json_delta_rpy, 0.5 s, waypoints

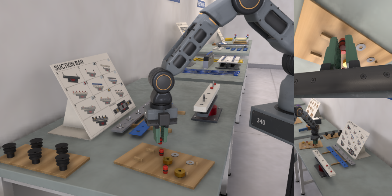R 532 -130 54, 0 0 -100, -98 21 0, 13. Base. Camera 927 611 416, -41 -87 -27, -91 42 0

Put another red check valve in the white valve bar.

{"arm": {"position": {"x": -129.7, "y": -85.4, "z": 106.7}, "rotation": {"roll": 0.4, "pitch": 0.1, "yaw": 1.3}, "grip": 0.01}}
